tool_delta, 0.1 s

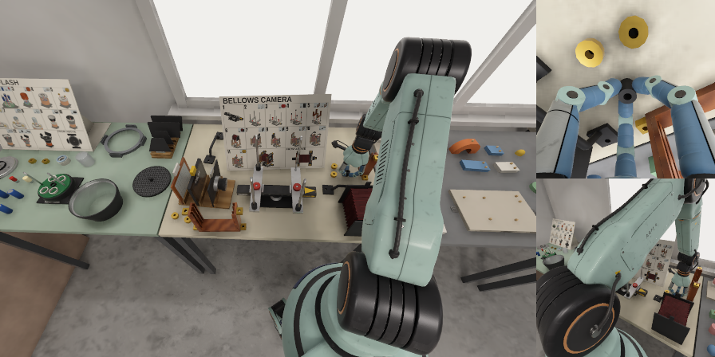R 331 750 543, 0 100 1, 91 0 41, 15, tips 0 -14 147, 15 9 147, -13 8 147. Base. Camera 771, 0 83 56, 100 0 0

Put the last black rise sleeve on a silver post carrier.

R500500500500500500485t500507496i491495495m509495495 B500500500
